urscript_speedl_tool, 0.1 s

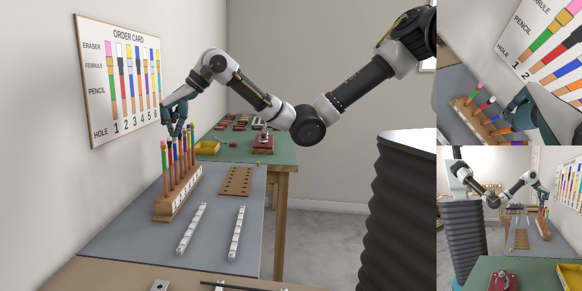R -125 169 774, -4 100 1, -100 -4 -7, 0, tips 14 43 123, 16 52 126, 7 44 69, -10 40 61, -21 39 55. Base. Camera 1254, 0 26 97, 100 1 0

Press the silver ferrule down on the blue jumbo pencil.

speedl(in_tool([-0.009, 0.009, -0.061, 0.00, 0.00, 0.00]), a=5)
rq_move(255)
set_thumb([0.000, 0.000, 0.000])
set_index([0.000, 0.000, 0.000])
set_middle([0.000, 0.000, -0.010])
set_ring([0.000, 0.009, 0.003])
set_little([0.000, 0.000, 0.000])
set_base([0.000, 0.000, 0.00])
